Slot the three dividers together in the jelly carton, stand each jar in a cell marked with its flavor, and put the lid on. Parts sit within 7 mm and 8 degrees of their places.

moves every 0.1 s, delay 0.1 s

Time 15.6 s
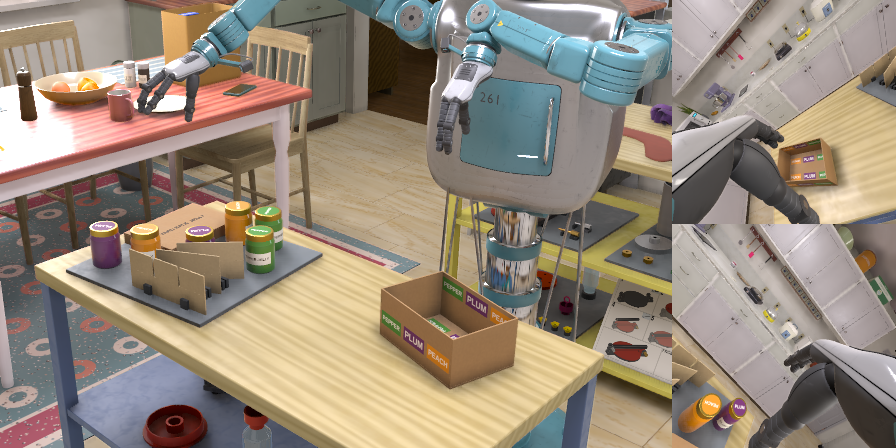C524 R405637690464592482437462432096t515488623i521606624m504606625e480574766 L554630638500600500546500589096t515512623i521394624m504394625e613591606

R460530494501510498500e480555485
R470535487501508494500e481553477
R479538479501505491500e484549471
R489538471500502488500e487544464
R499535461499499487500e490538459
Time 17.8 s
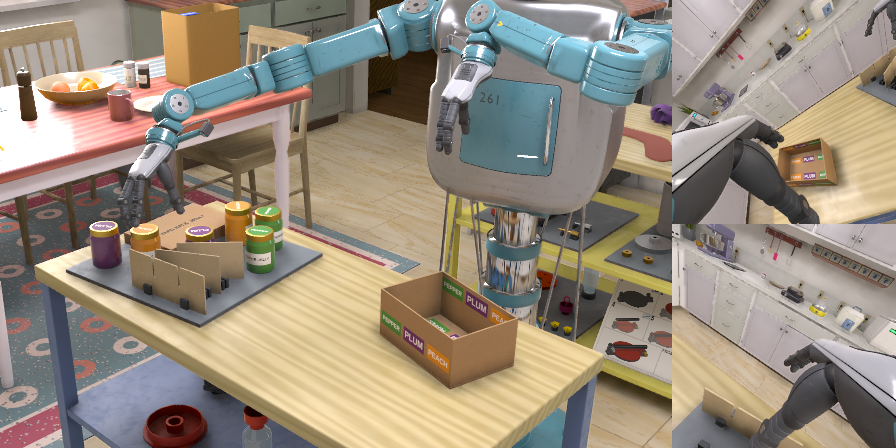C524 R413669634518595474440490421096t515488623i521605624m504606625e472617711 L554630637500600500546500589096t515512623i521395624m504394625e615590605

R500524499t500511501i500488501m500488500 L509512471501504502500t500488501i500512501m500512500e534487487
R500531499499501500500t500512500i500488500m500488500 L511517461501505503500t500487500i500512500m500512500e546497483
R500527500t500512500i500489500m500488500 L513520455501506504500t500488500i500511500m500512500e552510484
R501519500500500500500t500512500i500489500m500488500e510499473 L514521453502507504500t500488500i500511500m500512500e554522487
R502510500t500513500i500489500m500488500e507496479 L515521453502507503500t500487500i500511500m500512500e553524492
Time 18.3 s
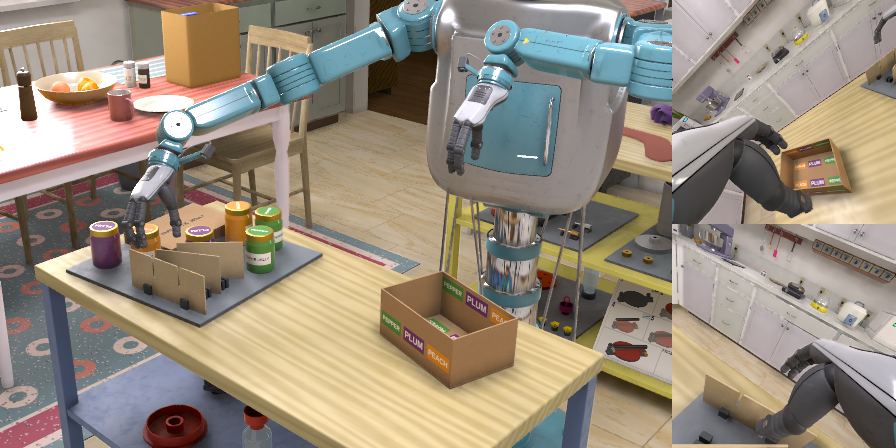C524 R413682634518595473439489421065t515506624i521586626m504587625e477620700 L559638619495600502554501584064t515493624i521414626m504413625e639592597

Rt500511500i500489500m500488500e503498491 L514521452501506504500t500489500i500511500m500512500e550520497
Rt500510500i500488500m500488500 L514522452500506504500t500490500i500512500m500512500
R500501501t500509500i500487500m500488500 L514522453501506504500t500491500i500513500m500512500
Rt500509500i500494500m500495500 L514521453501506504500t500491500i500506500m500505500
Rt500508500i500494500m500495500 L514521452501506504500t500495500i500506500m500505500
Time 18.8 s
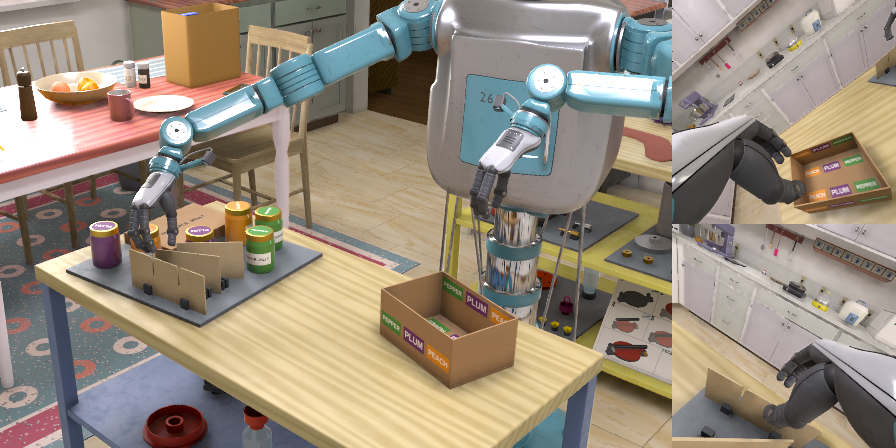C524 R413684634518595474440489421031t515522625i521568626m504569626e477619698 L567650593489599505563503577030t515477625i521432626m504432625e662601598

Rt500503499i500496499m500498499 L514521452501507504500t500496500m500503500
Rt501511497i500489497m500493498 L513521452501507504500t500499499i500503499m500501499
Rt500500499i500499500m500499500 L513521453501506504500t500491498i500506498m500503499e509504503
Rt500507499i500496499m500498500 L514522453501506504500t500499500i500501500m500501500e502504501
Rt499496501i500505501m500501501 L514521452500507504500t500494499i500503499m500503500
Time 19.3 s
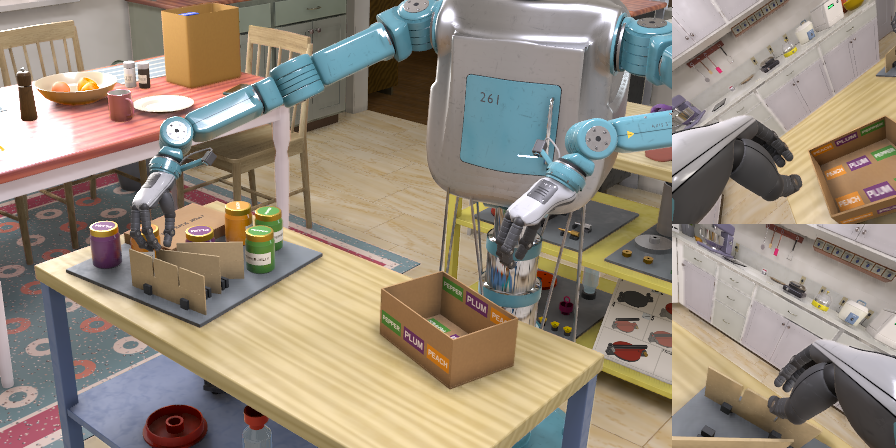C524 R413684634518595474440489421016t516531623i521561625m504564625e478619698 L574661567483598510572506569017t515469623i521438624m504436625e669604600

Rt500501500i500499500m500499500 L513521452500507504500t501491497i500506498m500504499
Rt500497501i500504501m500501500 L513520454500506504500t500502500i500498500m500499500
L512519457500505503500t500505502
L509515467500504502500t499507502i500494502
L506510479500503501500
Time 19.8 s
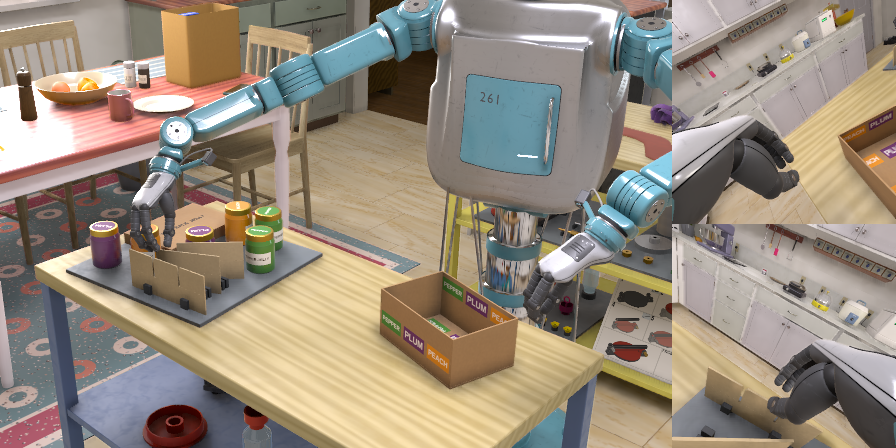C524 R413684634518595474440489421019t515530624i521564625m504564625e477619698 L581672543478597514579510561018t515469624i521437625m504436625e660614600

L504505490500502501500
L502502496
hold
hold
hold
hold
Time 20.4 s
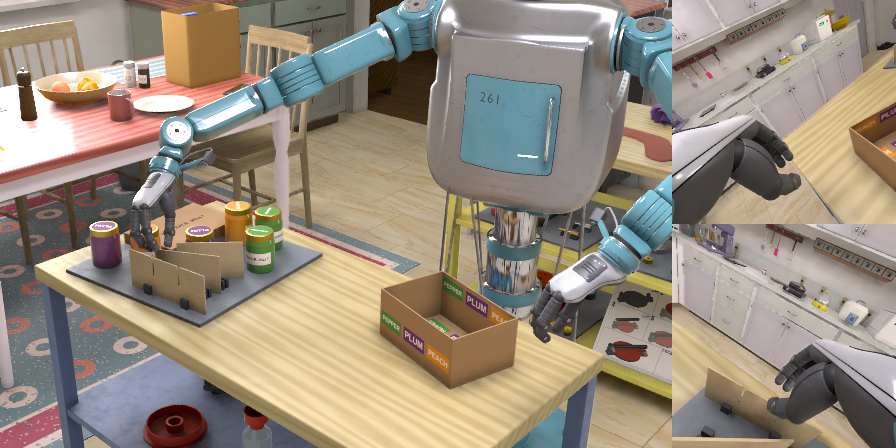C524 R413684634518595474440489421020t515529624i521564625m504565625e477619698 L582674539477596514580511559020t515471624i521436625m504435625e657616600

hold
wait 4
R499495500e496502511
R499490500e493504522
R500489501
R501490500
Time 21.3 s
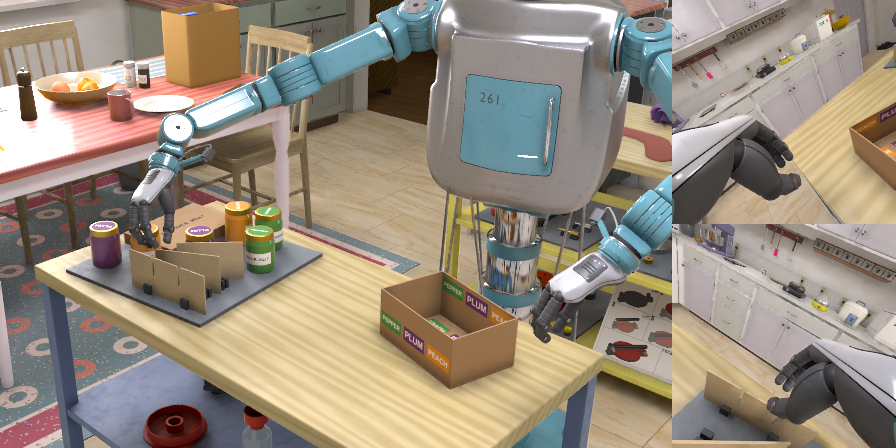C524 R413681634518595474440489421020t515529624i521564625m504565625e475620705 L582674539477596514580511559020t515471624i521436625m504435625e657616600

R501494500 L500500500
R500497500
hold
hold
R500499499 L500499500
Re498502504 Le503499498
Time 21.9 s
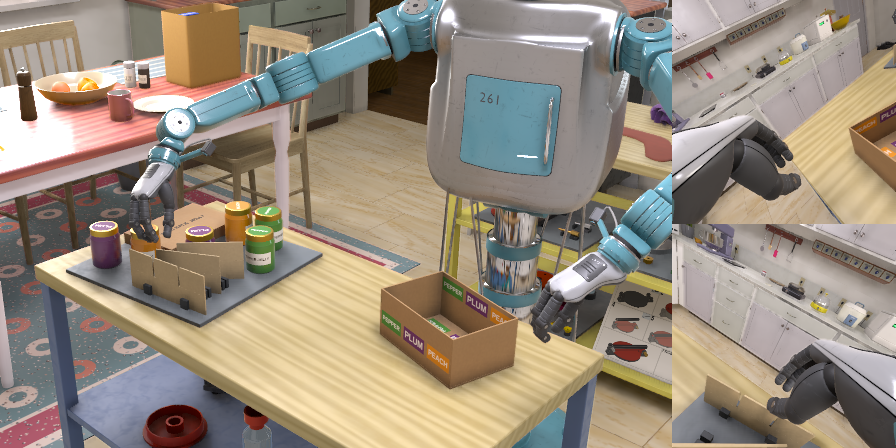C524 R413679634518595474440489421020t515529624i521564625m504565625e474620707 L582674539477596514580511559020t515471624i521436625m504435625e657616600

R500499500e495505509 Le505501497
Re494508512 L500500500e506504497
Re493509513 Le507506496
R500499500e493511513 Le508508496
Re493512513 Le508509495
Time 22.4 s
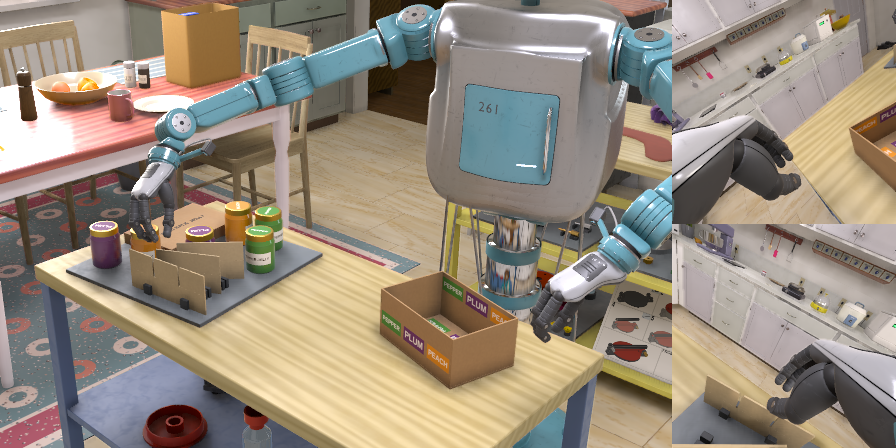C524 R413679634518595474440489421020t515529624i521564625m504565625e471624713 L582674540477596514580511559020t515471624i521436625m504435625e660618598

Re493512512 Le508509495
Re493512510 Le508510495
Re494511509 Le507510496
R500500500e495510507 Le506509496
Re496509505 Le505508497
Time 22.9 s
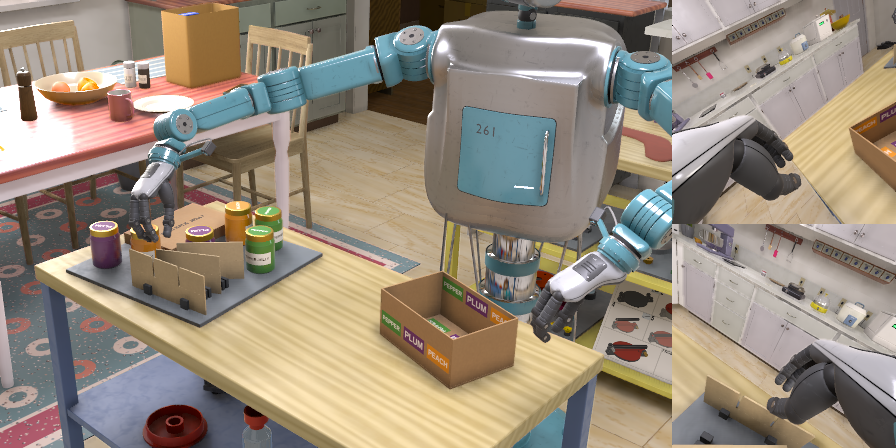C524 R413679634517595474440489421020t515529624i521564625m504565625e468631718 L582674539477596514580511559020t515471624i521436625m504435625e664623596

Re497508504 L500500500e503507497
R500500500e498506503 L500501500e502506498
R500501500e499504501 Le501504499
hold
hold
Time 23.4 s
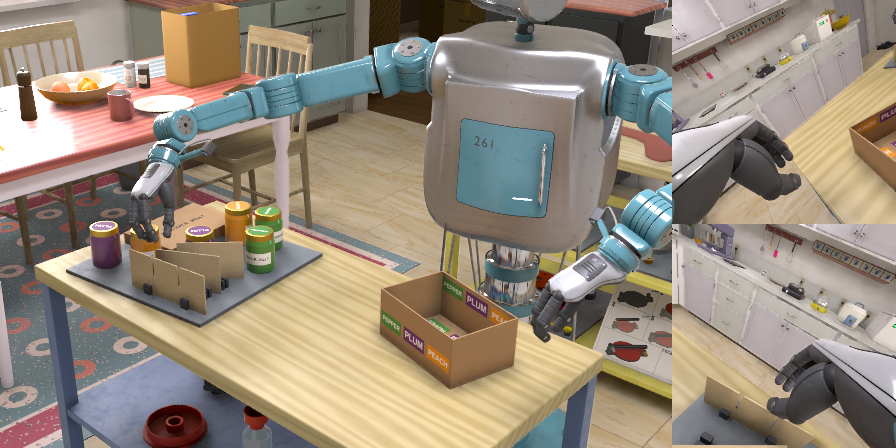C524 R413679634518595474440489421020t515529624i521564625m504565625e467633719 L582674539477596514580511559020t515471624i521436625m504435625e666626595

R499508500
R499515500
R499522500
R499525500500499500500
R499524500
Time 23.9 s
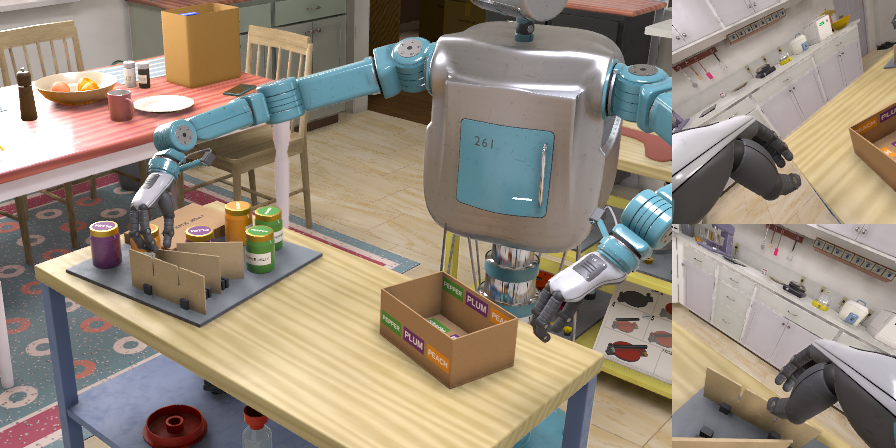C524 R413687634518595474440489421020t515529624i521564625m504565625e468637717 L582674540477596514580511559020t515471624i521436625m504435625e665626595

R499522499t500502500i500498500m500498500
R499519500t500504500i500495500m500496500
R500515500t500504500
R500508500t500504500i500495500m500496500
Rt500503500i500495500m500496500
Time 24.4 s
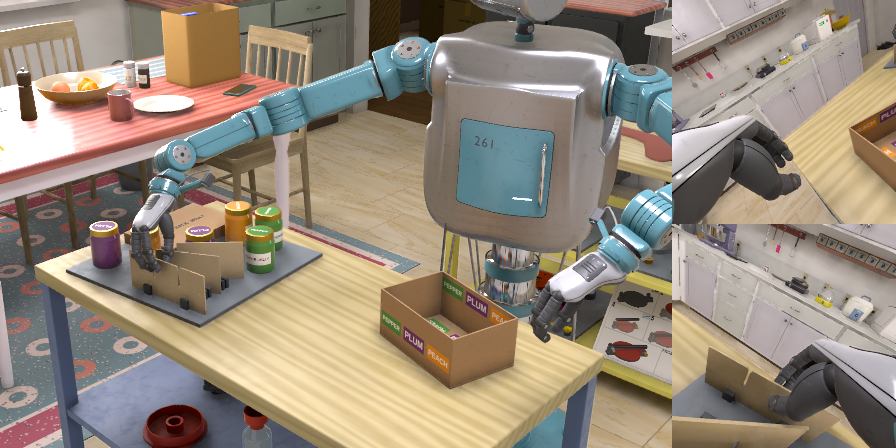C524 R413696634518595474440489420012t515533624i521559625m504561625e469641714 L582674540477596514580511559020t515471624i521436625m504435625e665626595

Rt500503500i500495500m500496500
Rt500503500i500495500m500496500
R500500500t500503500i500495500m500496500
Rt500503500i500495500m500496500
Rt500504500m500496500
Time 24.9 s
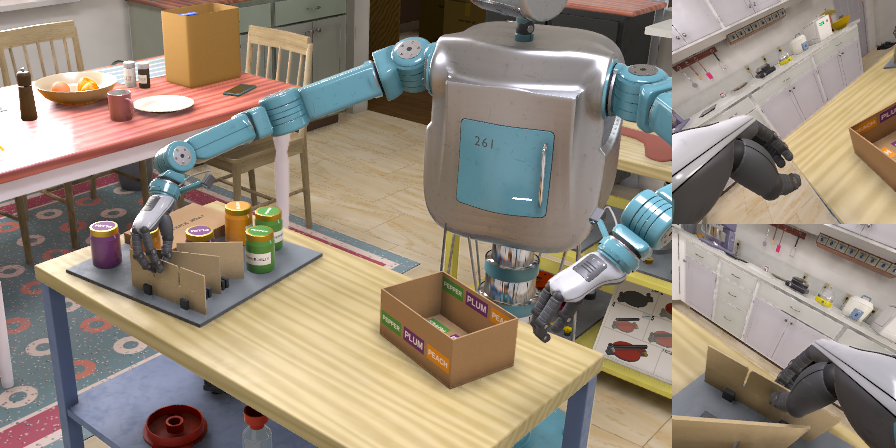C524 R413696634518595474440489420002t516537624i521553626m504554625e469641714 L582674540477596514580511559020t515471624i521436625m504435625e665626595

Rt499500500m500501500
R500499500t500504498i499495498m500500499
R500492500t501508497i499493497m500499499
R500482500t501511496i499493497m500498499
R502468500
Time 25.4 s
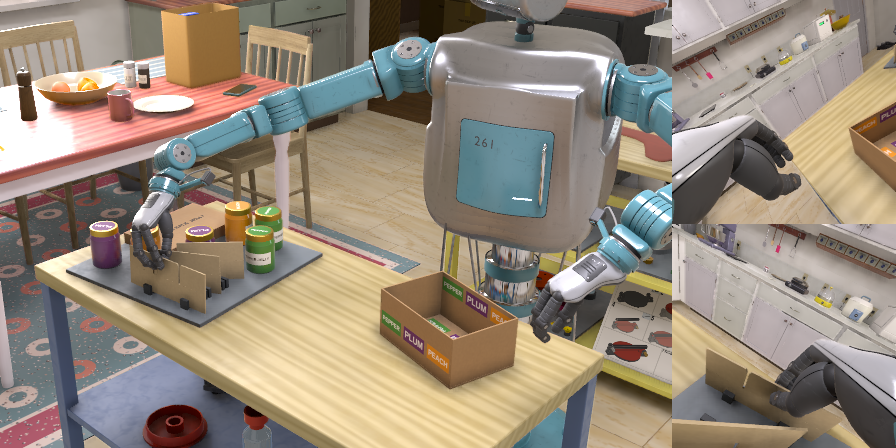C524 R413692634518595474440489420000t515538624i521551626m504553624e469639715 L582674539477596514580511559020t515471624i521436625m504435625e665626595

R506458498m500498499
R514454496501501500500
R524457493501502500500e495479521
R535466490500503500500
R544477487500504500500
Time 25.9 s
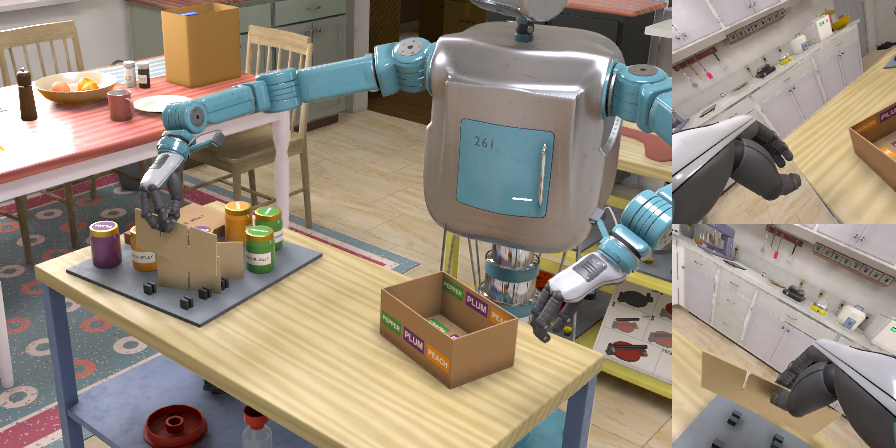C524 R423670631516595474438489422000t515538624i521551626m504553624e466630725 L582674540477596514580511559020t515471624i521436625m504435625e665626595

R550488485500504500500
R553496484500504500500
R554500484500505499500
R553501484500505499500
R553501484500504500500
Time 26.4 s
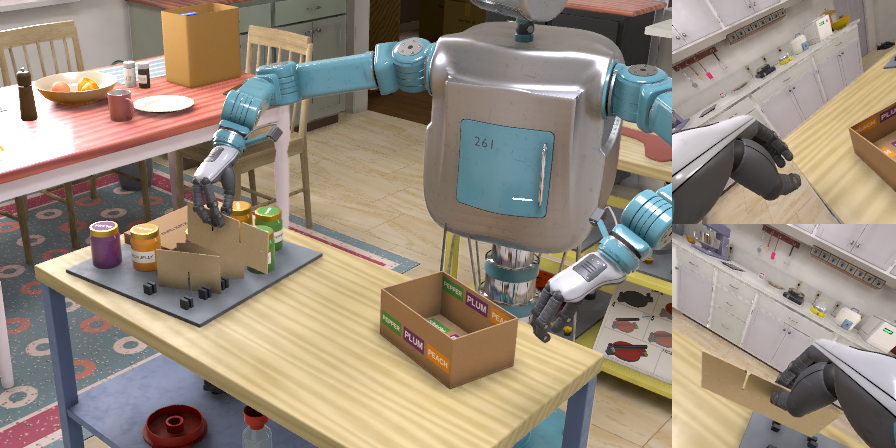C524 R450667623513595473432489428000t515538624i521551626m504553624e466630727 L582674540477596514580511559020t515471624i521436625m504435625e665626595

R553501484500504500500
R553501485501505500500e502508475
R553501485501505500500e503508471
R553501484500504500500e505510467
R553502484500504500500
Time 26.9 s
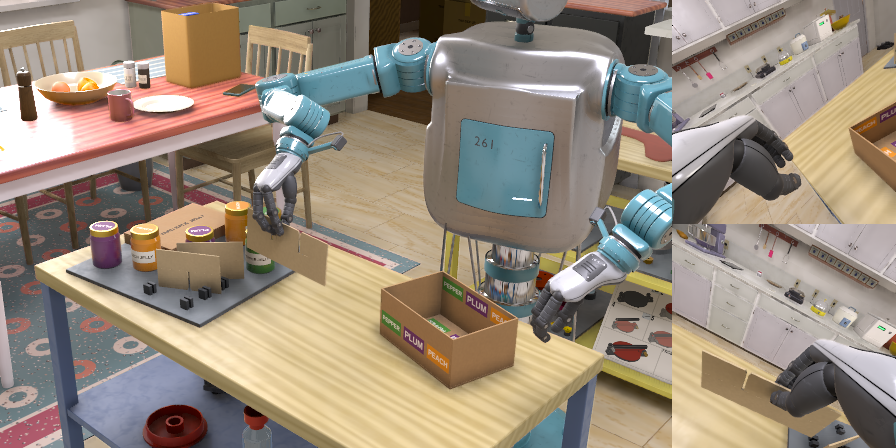C524 R479668615510596473426489434000t515538624i521551626m504553624e467635713 L582674540477596514580511559020t515471624i521436625m504435625e665626595

R553501484501504500500
R553501484501504500500
R553501484501504500500
R553502485501504500500e524508453
R553502485500505500500e528506454
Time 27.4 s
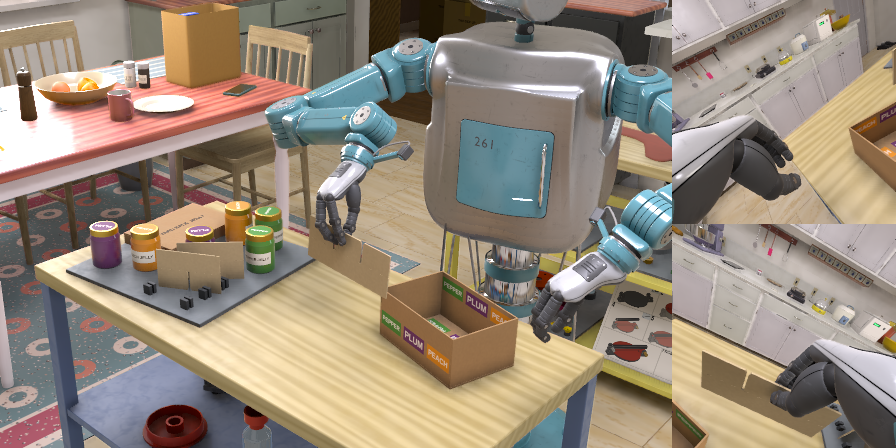C524 R508668607508596473421490440000t515538624i521551626m504553624e477641689 L582674539477596514580511559020t515471624i521436625m504435625e665626595

R552501484500505500500e533506454
R553501484501504500500e537505456
R553501485501504501500e541503459
R551501485500504501500e542500463
R548502486500504500500e537491467
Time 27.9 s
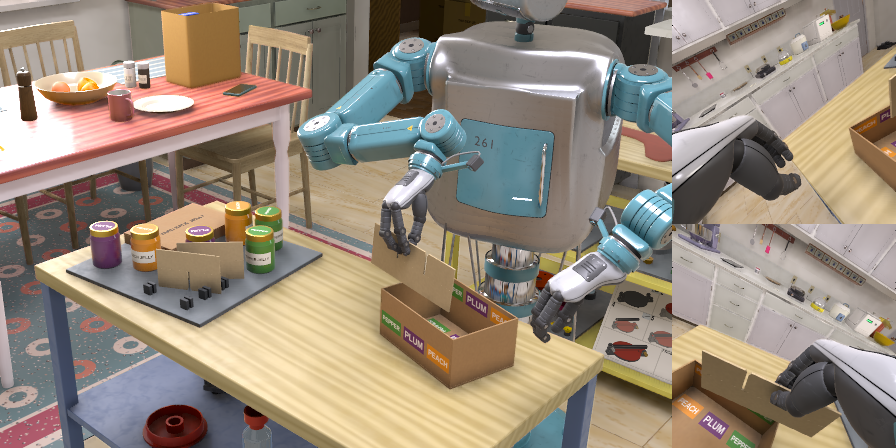C524 R536669599505596473416489447000t515538624i521551626m504553624e498643667 L582674539477596514580511559020t515471624i521436625m504435625e665626595

R536501489500503500500e527484475
R523500494500502500500e516484484
R511500498e507488492
R503500499e501492497
R500500499
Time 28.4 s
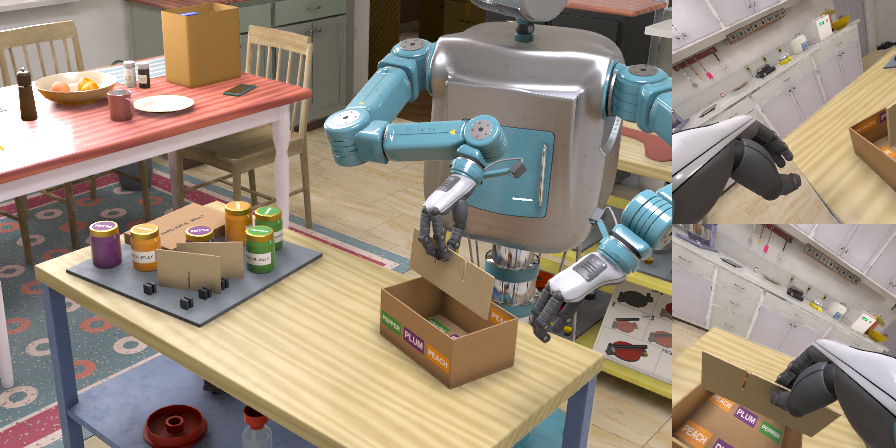C524 R548669595504596473414489450000t515538624i521551626m504553624e506636659 L582674539477596514580511559020t515471624i521436625m504435625e665626595

hold
hold
Rt502509497m500497498
hold
R500501500500501500500
R499503500500503499500e500496499
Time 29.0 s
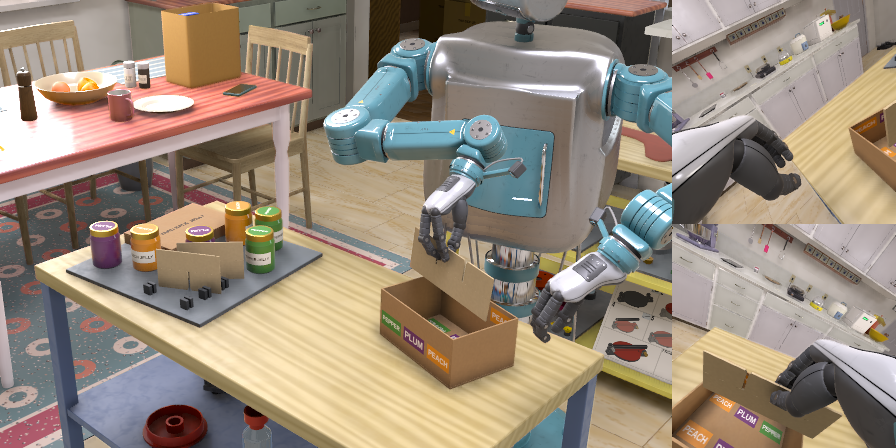C524 R547669595504596473414489450000t515538624i521551626m504553624e506636659 L582674540477596514580511559020t515471624i521436625m504435625e665626595

R499504500499504498500e499494498
R499504500499504498500e500494498
R500504500500503498500e501497499
R500504500500503499500e501497499 L500500501
R500506500e500496499 L496502506
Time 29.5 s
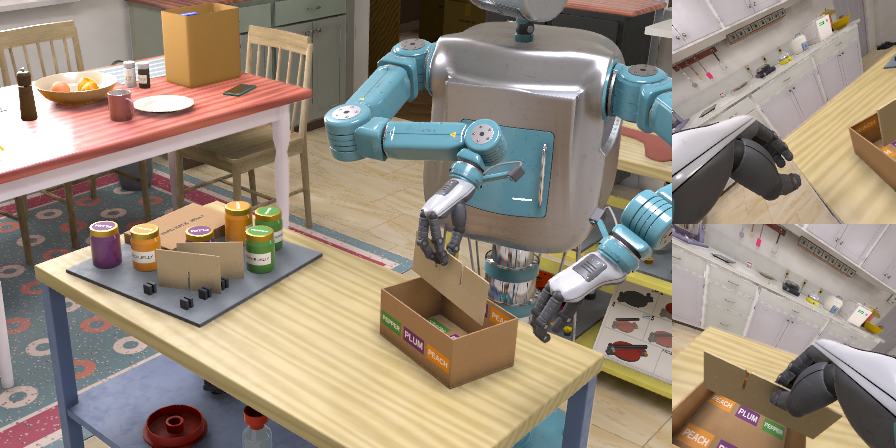C524 R547671595505596472411492455000t515538624i521551626m504553624e506634658 L582674539477596514580511559020t515471624i521436625m504435625e666626595

R500506499e499496499 L492504512502501501500
R501504497e501498499 L486507523504501503500
R502504496500500499500e502500499 L481510532506501504500
R502504499498500499500 L478511536506502504500
R500506502497500498500 L477512537507502504500
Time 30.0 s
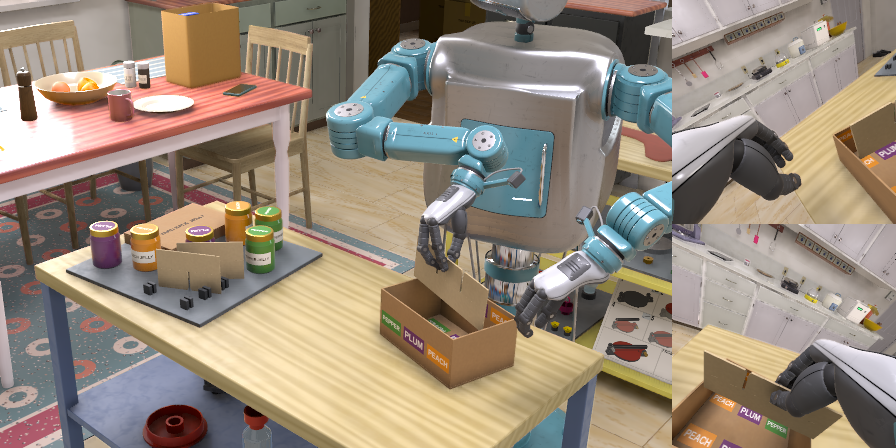C524 R548674594505596471410492457000t515538624i521551626m504553624e506633658 L575677551473594521580510559020t515471624i521436625m504435625e666628595

R498508503 L477513538507502504500
R497510503498500499500 L477512538507502504500
R499516502 L479515535506501504500e495507500
R500523501 L482517530505501504500
R500527500 L487519522
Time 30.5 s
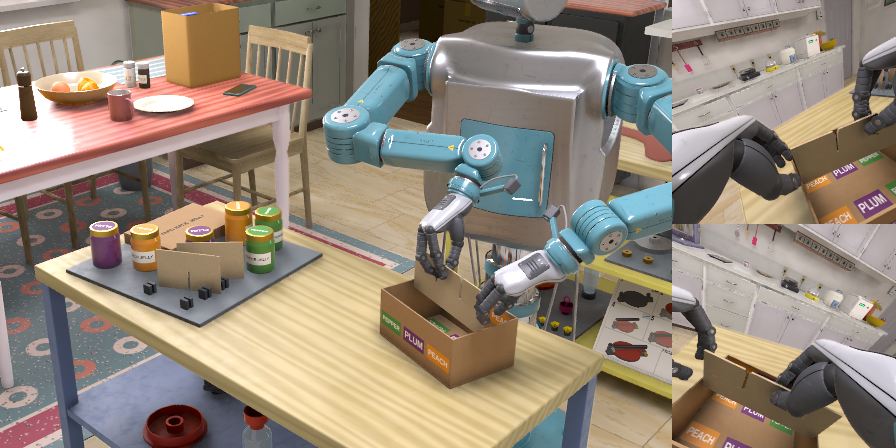C524 R547681595507594468410492457000t515538624i521551626m504553624e505638660 L563684571467589532581509557020t515471624i521436625m504435625e664633595

R500529500 L491520516502501501500
R500529500e502512504 L494519510
R500527501e502510503 L496519506t500498500i500503500m500502500
R500519500 L497516505t500495500i500505500m500504500
R500511500 L497513505i500505500
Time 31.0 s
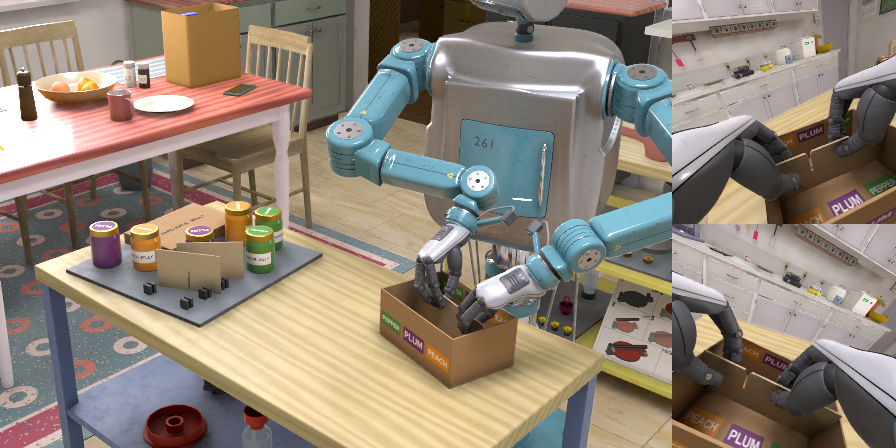C524 R547695595507594468410492457000t515538624i521551626m504553624e506645661 L558695578466587535582509557018t515470624i521437626m504436625e661638596

R500505500 L498507502t500496500i500506500m500504500
Lt500497500i500506500m500504500
Lt500497500i500506499m500504500
Lt500497500i500506499m500504500
Lt500496500i500501499m500504500
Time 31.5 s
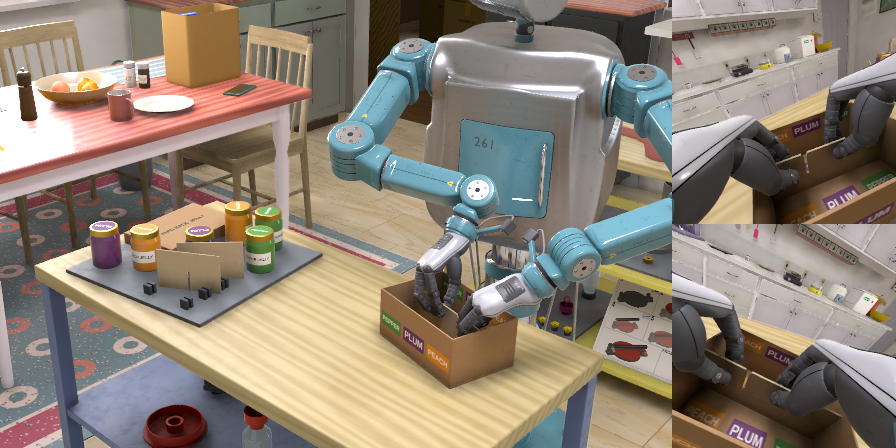C524 R547697595507594468410492457000t515538624i521551626m504553624e507645662 L558697579466587535582509557005t515464624i521445625m504443625e661639596

Lt500496500m500504500
Rt501507498i500495498m500498499 Lt500496500i500499500m500505500
Rt500502500i500498500m500499500 Lt500499500i500501500m500499500
Rt500499500i500501500m500501500 Lt500496498i500503499m500501499
Rt500499500i500501500m500501500 Lt501492497i499506498m500502498
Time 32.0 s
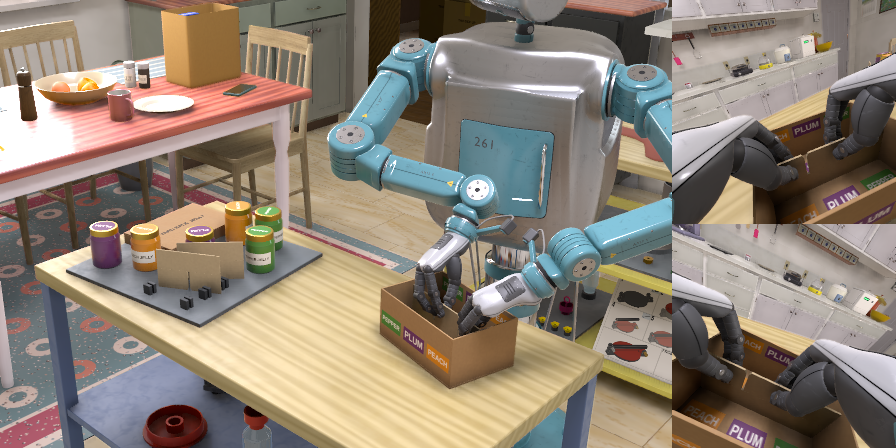C524 R547697595507594468410492457000t515537624i521552626m504554624e506645662 L558697579466587535582509557001t515461624i521446625m504445625e661639596

Rt500498500i500502500m500502500 Lt501491497m500503498
Rt500498500i500503500m500503500 Li499506498m500504498
Rt500494500i500507500m500506500 L500500500
R500500500i500510500m500506501
Rt500497500i500508500m500505501 Lt501491497
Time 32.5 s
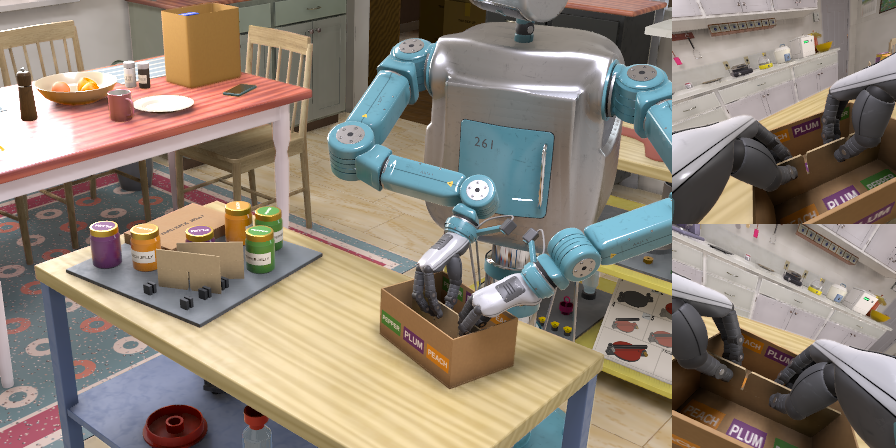C524 R547697595507594468410492457012t515532624i521559626m504560624e507645662 L558697579466587535582509557000t515460624i520447625m504446625e661639596

hold
hold
hold
R500498500
R500491500
R499482500t500498500i500501499m500502500
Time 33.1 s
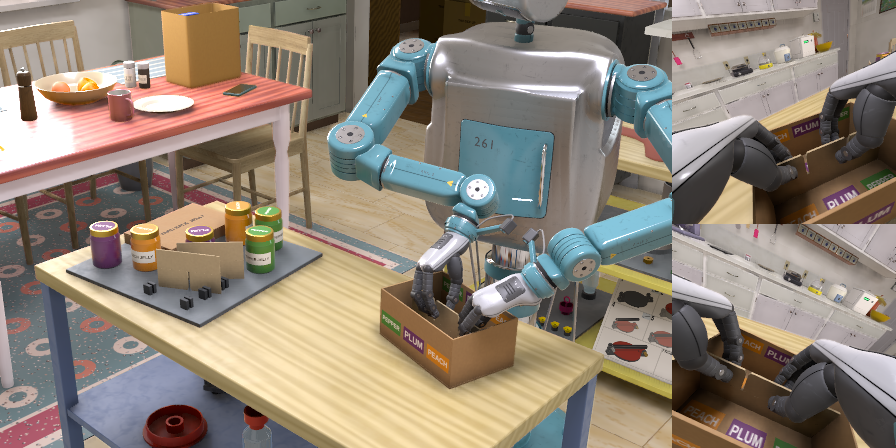C524 R547696595507594468410492457016t515531624i521563626m504562625e506645662 L558697579466587535582509557000t515460624i520447625m504446625e661639596

R497470501
R493463503500498500500i500501500e488480499
R478471508501495501500e474480510
R460485515502493502500e460484523
R451494519502491503500e454488534
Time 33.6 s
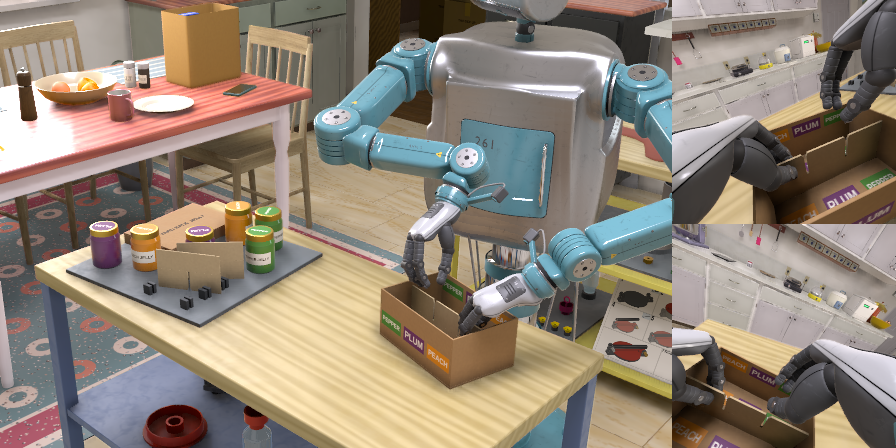C524 R538682599507595469413491451020t515530624i521564625m504564625e495636666 L558697579466587535582509557000t515460624i520447625m504446625e661639596

R449499519502490503500e456489540
R449501519502490504500e459488544
R448501520503490504500e464488546
R448501520503490503500e468488549
R449501520502490503500e473488551
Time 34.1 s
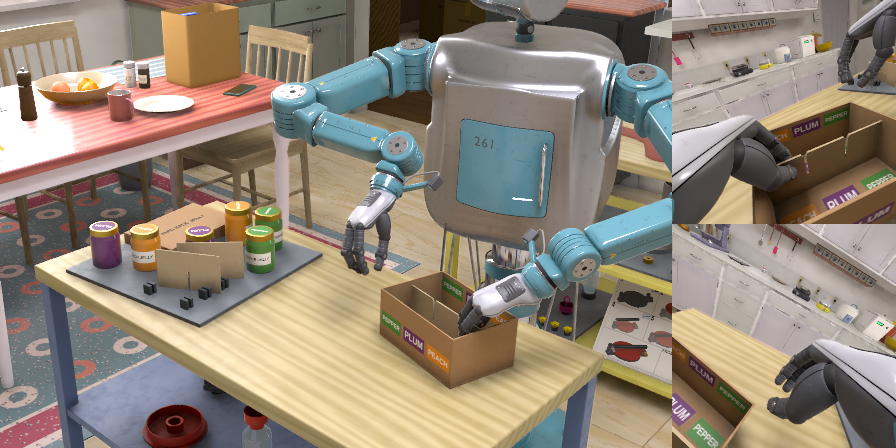C524 R510682609507597475425488435020t515530624i521564625m504564625e474630690 L558697579466587535582509557000t515460624i520447625m504446625e661639596

R449501520502490503500e479488550
R448500520502490503500
R448501520502490503500
R448501520503490504500 Lt500491497m500502499
R449501520503490504500
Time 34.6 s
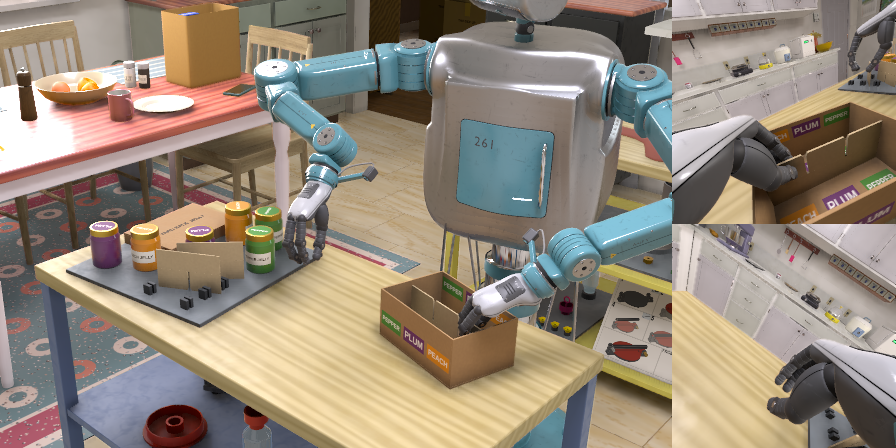C524 R481682620505598480439487422020t515530624i521564625m504564625e465624716 L558697579466587535582509557000t515460624i520447625m504446625e661639596

R449500519502490503500
R448500519502490503500e500490528
R448501520502490504500e501491525
R449501520502490504500e501493519
R449501520503490504500e501495513
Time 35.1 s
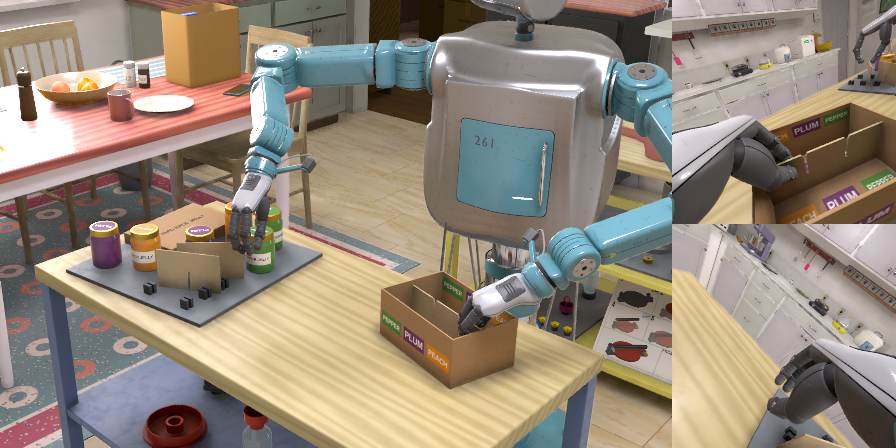C524 R454683631502599485456487411020t515530624i521564625m504564625e465620731 L558697579466587535582509557000t515460624i520447625m504446625e660639596

R449500519503490504500e501497508
R449501520502490503500e500499502
R451501520502490503500
R454500517502490504500
R466501513502492503500
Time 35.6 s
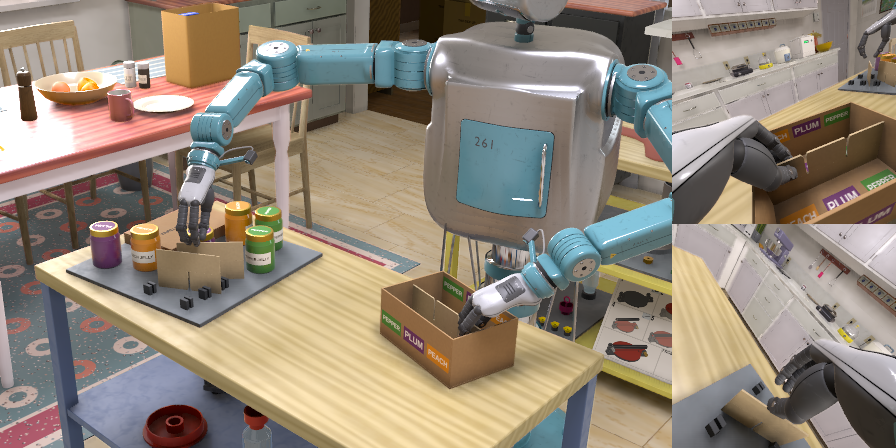C524 R426683642499599489473489404020t515530624i521564625m504564625e465620731 L558697579466587535582509557000t515460624i520447625m504446625e661639596

R478501509501495502500
R489500504
R496500501
hold
hold
R500508500500499500500
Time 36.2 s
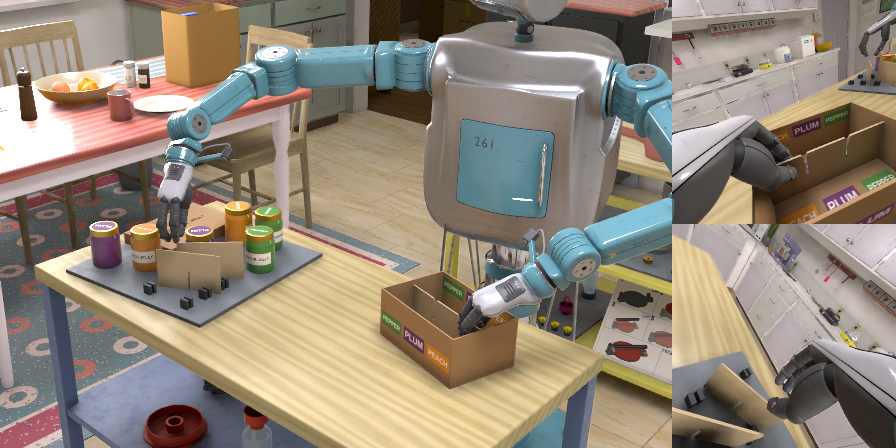C524 R420683644497599489477489403020t515530624i521564625m504564625e465621729 L558697579466587535582509557000t515460624i520447625m504446625e661639596

R499515499
R499521499
R499522499t500502500i500497500m500497500
R499519500t500504500i500495500m500495500
R500515500t500504500i500495500
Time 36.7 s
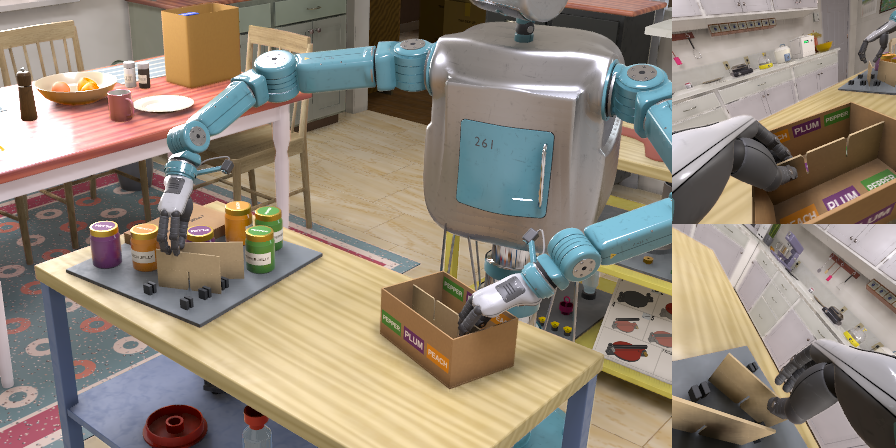C524 R420692644498599489478489403017t515530624i521563626m504563625e465626726 L558697579466587535582509557000t515460624i520447625m504446625e661639596

R500509500t500504500i500494500m500495500
Rt500503500i500494500m500495500
Rt500503500i500494500m500495500
Rt500503500i500494500m500495500
Rt500504500m500495500
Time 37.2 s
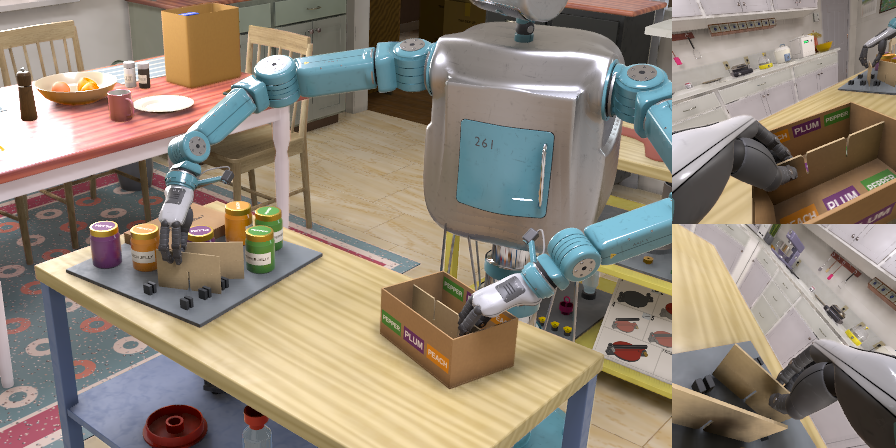C524 R420695644497599489478489403004t515536624i521554626m504555625e465627726 L558697579466587535582509557000t515460624i520447625m504446625e661639596

Rt500504500
R500499500t500501500i500497499m501499500
R500492500t501505498i500494498m501499499
R501482500t501509497i499492497m501498498 L500499500
R502468499t501510496m500497498
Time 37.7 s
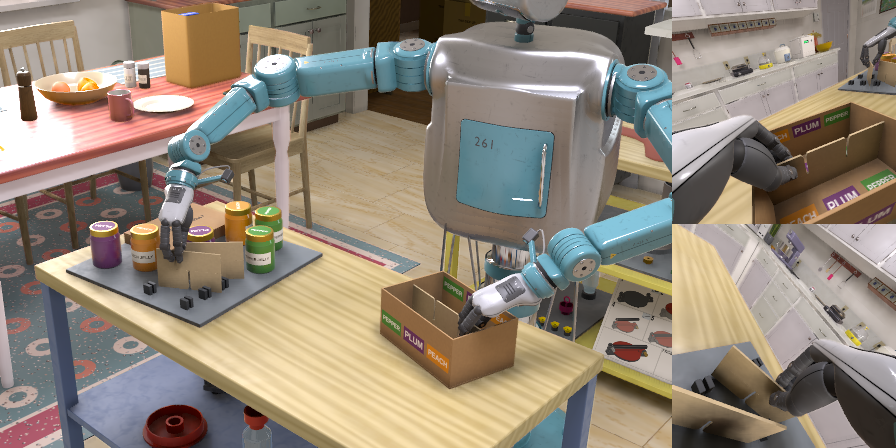C524 R420693643497599489478489403000t515537624i521551626m504552626e465625727 L558697579466587535582509557000t515460624i520447625m504446625e661639596

R506457498500499500500t501511496i499492497m500496498e499481510
R514453495500497500500
R524457491500495500500t501510497
R535467486500494501500
R543478483500492501500
